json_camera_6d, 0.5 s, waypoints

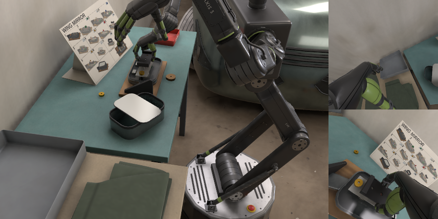R -90 -243 1670, -2 77 64, -98 -13 12, 51, tips 15 14 124, 23 79 125, 6 80 125, -10 43 56, -22 42 51. L -57 -190 922, -1 77 64, 100 -5 7, 96, tips 15 12 123, 21 -106 124, 4 -106 125, -13 -107 122, -28 -104 102. Base. Camera 1791, 1 -77 -63
{"right": {"position": [-0.090, -0.243, 1.670], "rotation": [-0.177, 0.627, -0.759, -0.984, -0.128, 0.125], "gripper": 0.051, "thumb": [0.015, 0.014, 0.124], "index": [0.023, 0.079, 0.125], "middle": [0.006, 0.080, 0.125], "ring": [-0.010, 0.043, 0.056], "little": [-0.022, 0.042, 0.051]}, "left": {"position": [-0.057, -0.190, 0.922], "rotation": [-0.088, -0.633, 0.769, 0.996, -0.051, 0.072], "gripper": 0.096, "thumb": [0.015, 0.012, 0.123], "index": [0.021, -0.106, 0.124], "middle": [0.004, -0.106, 0.125], "ring": [-0.013, -0.107, 0.122], "little": [-0.028, -0.104, 0.102]}, "base": [0.000, 0.000, 0.000]}

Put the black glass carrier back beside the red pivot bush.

{"right": {"position": [-0.091, -0.240, 1.673], "rotation": [-0.177, 0.627, -0.759, -0.984, -0.128, 0.124], "gripper": 0.036, "thumb": [0.016, 0.037, 0.120], "index": [0.022, 0.068, 0.124], "middle": [0.006, 0.069, 0.123], "ring": [-0.011, 0.043, 0.056], "little": [-0.022, 0.042, 0.051]}, "left": {"position": [-0.057, -0.190, 0.923], "rotation": [-0.088, -0.633, 0.769, 0.996, -0.050, 0.072], "gripper": 0.096, "thumb": [0.015, 0.012, 0.123], "index": [0.021, -0.106, 0.124], "middle": [0.004, -0.106, 0.125], "ring": [-0.013, -0.107, 0.122], "little": [-0.028, -0.104, 0.102]}, "base": [0.000, 0.000, 0.000]}
